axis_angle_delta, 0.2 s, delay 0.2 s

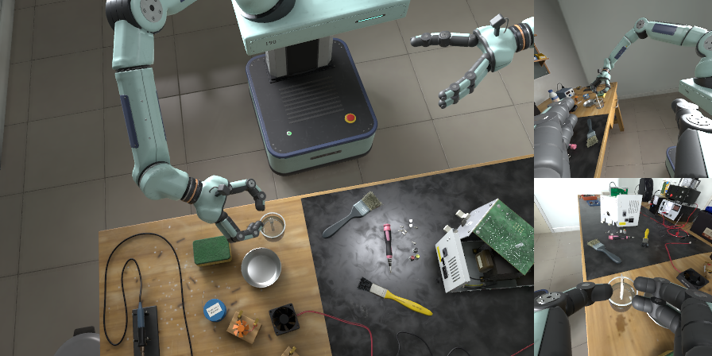R 721 -336 105, 36 74 -57, 90 -44 0, 28, tips 0 -27 159, 15 24 160, -15 24 160. L 535 136 288, -2 -97 -23, -99 5 -11, 152, tips 0 92 177, 15 -91 178, -15 -91 178. Camera 1094 -330 1180, -40 3 -91, 24 97 -7

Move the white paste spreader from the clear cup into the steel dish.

right position: 1.2 2.4 -1.9; rotation: -0.49 -0.29 -0.82 0.2; gripper: 2.8; thumb: 0.0 0.1 0.0; index: 0.0 0.0 0.0; middle: 0.0 0.0 0.0
left position: 0.0 0.0 0.0
